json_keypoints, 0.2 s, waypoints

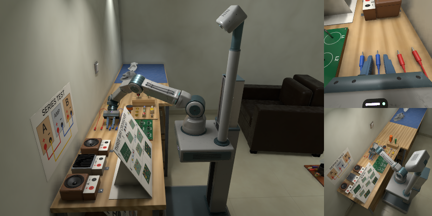R 616 -143 17, 3 81 -58, 100 -3 0, 28. Base. Camera 319 1203 779, -4 -91 -42, -100 4 1
{"arm": {"points": [612.6, -240.6, 87.3, 592.3, -142.2, 17.4, 639.9, -143.8, 17.6]}, "base": [0.0, 0.0, 0.000]}

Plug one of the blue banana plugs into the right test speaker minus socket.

{"arm": {"points": [613.4, -239.3, 81.4, 593.1, -140.9, 11.6, 640.7, -142.4, 11.8]}}
